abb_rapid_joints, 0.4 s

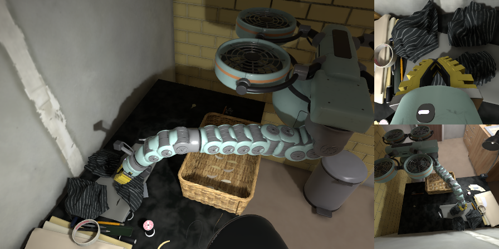R joints 77 33 -7 -1 -1 -17 -165, 501 -600 74, 27 -62 -73, -96 -26 -13, 0. Torso joints 386. Camera 892 -209 818, -67 -25 -70, -35 94 0
MoveAbsJ [77.1,33.0,-7.0,-0.9,-1.0,-17.4,-164.8], vmax, fine, tool0;
g_MoveTo 0.0;
Set_torso [385.8];

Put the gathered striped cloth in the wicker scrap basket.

MoveAbsJ [77.3,32.5,-6.9,-0.2,-1.0,-18.3,-167.3], vmax, fine, tool0;
g_MoveTo 40.0;
